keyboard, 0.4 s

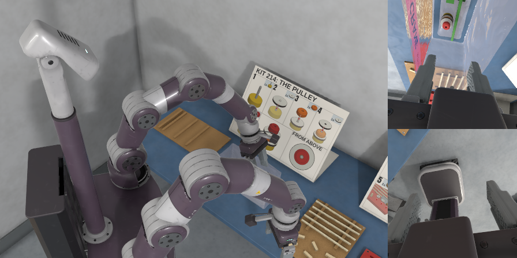R 228 1086 637, 0 100 0, 23 0 -97, 94. L 227 1182 1005, 28 93 -25, 66 0 75, 47. Base. Camera 1319, 0 70 71, 100 0 0

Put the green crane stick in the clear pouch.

L> a22 r39 s1 i6 j8 z47
